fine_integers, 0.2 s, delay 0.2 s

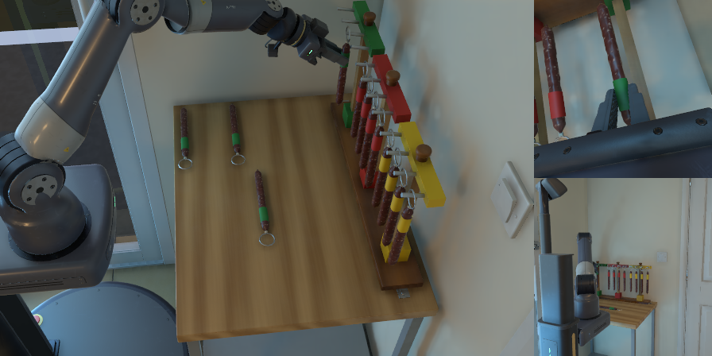R 713 324 251, 82 1 -58, -1 100 0, 17. Base. Camera 412 -746 1078, 8 65 -75, 99 -11 1
71252,32423,25145,-98,21834,45,1716,0,0,0

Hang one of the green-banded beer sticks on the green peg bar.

72957,32442,23943,-60,21750,117,2916,3,-1,0
